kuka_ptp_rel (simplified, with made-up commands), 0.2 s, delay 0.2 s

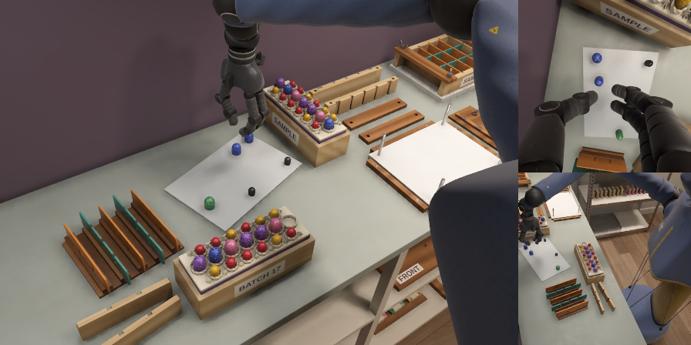R joints 117 0 -127 68 -66 39 -64, 915 74 120, -2 0 -100, -76 -65 1, 22, tips 0 -23 176, 15 21 178, -15 22 178. Torso joints 593. Camera -24 235 866, 70 -16 -69, -18 -98 4

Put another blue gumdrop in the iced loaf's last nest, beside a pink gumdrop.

PTP_REL {A1 -0.88, A2 -0.20, A3 -0.27, A4 -0.57, A5 0.42, A6 -0.44, A7 -0.08}
GRIP(21.5)
